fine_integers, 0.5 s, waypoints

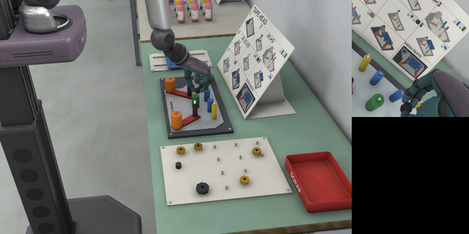R 507 24 118, 0 -1 -100, 99 13 0, 11, tips 15 34 124, 24 59 125, 6 60 125, -10 43 56, -22 42 51. Base. Camera 330 -1174 845, 7 82 -57, 99 -11 -3
50699,2354,11752,20721,23528,-30,1095,1479,3352,12384,2387,5919,12481,604,5975,12529,-989,4323,5572,-2193,4183,5088,0,0,0

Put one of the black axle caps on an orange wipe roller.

44896,14030,11752,17993,25738,5,0,1517,4113,12188,2335,5626,12381,594,5570,12355,-1010,4307,5579,-2132,4116,5149,-15,0,1
